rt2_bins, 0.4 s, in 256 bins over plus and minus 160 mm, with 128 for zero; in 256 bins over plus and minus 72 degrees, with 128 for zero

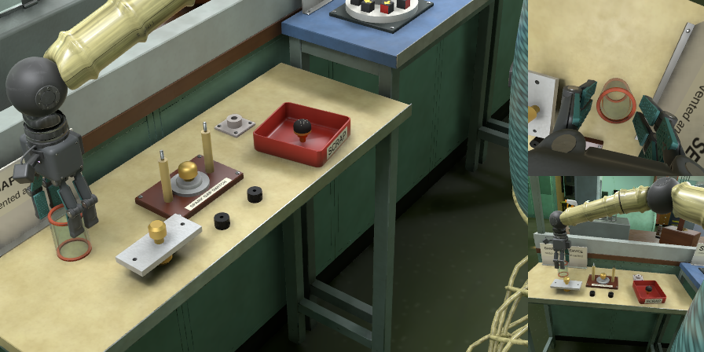R 819 323 77, 0 1 -100, 97 -24 0, 72. Base. Camera 11 1174 918, 38 -72 -58, -90 -43 -6

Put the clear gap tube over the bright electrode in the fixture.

0 128 128 126 128 128 128 92 128 128 128
